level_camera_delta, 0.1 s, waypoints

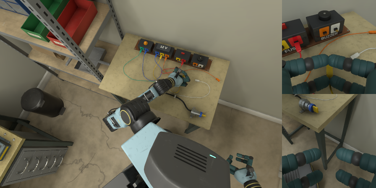R 338 903 -41, -18 57 80, 98 0 22, 18, tips 19 -17 109, 19 17 109, -19 17 109, -19 -17 109. L 148 923 412, 66 52 54, 64 0 -77, 0, tips 19 5 108, 19 -7 109, -19 -7 110, -19 9 110. Base. Camera 983, -12 94 31, 99 13 0

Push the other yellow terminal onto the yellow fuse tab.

R500500501t500500500i500500500m500499500r500500500 L460505553500463500500t500501500i500500499m500503498r500497498 B500500500
